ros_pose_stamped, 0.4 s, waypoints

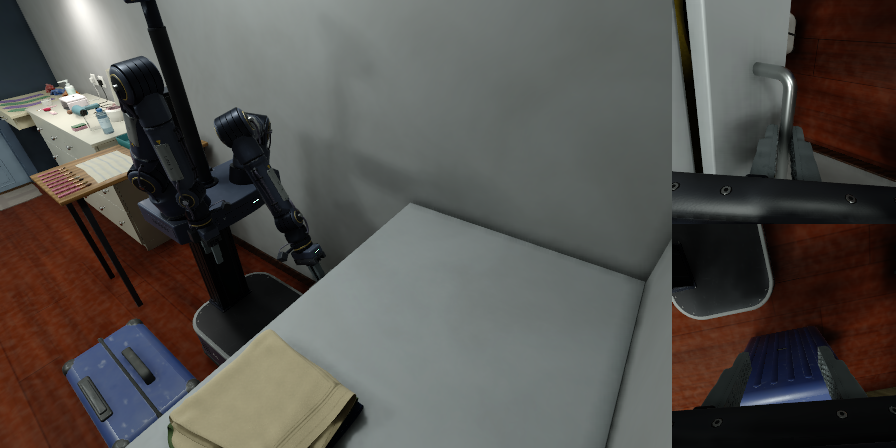R 264 -194 881, 2 0 -100, 99 -11 2, 66. L 543 -3 775, 49 0 -87, -87 0 -49, 12. Base. Camera 1178 -582 1600, -56 59 -58, 76 64 -8
right_pose: {position: {x: 0.2644, y: -0.1942, z: 0.8811}, orientation: {x: 0.745, y: 0.667, z: 0.007, w: 0.004}}
right_gripper: {position: 0.0658}
left_pose: {position: {x: 0.5434, y: -0.0025, z: 0.7750}, orientation: {x: -0.685, y: 0.683, z: -0.179, w: 0.182}}
left_gripper: {position: 0.0118}
base: {forward: 0.0000, left: 0.0000, turn_left: 0.000}

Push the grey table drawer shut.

right_pose: {position: {x: 0.2644, y: -0.1943, z: 0.8810}, orientation: {x: 0.745, y: 0.667, z: 0.007, w: 0.004}}
left_pose: {position: {x: 0.5656, y: -0.0016, z: 0.7761}, orientation: {x: -0.679, y: 0.683, z: -0.191, w: 0.191}}
left_gripper: {position: 0.0065}
base: {forward: -0.0001, left: 0.0001, turn_left: 0.000}
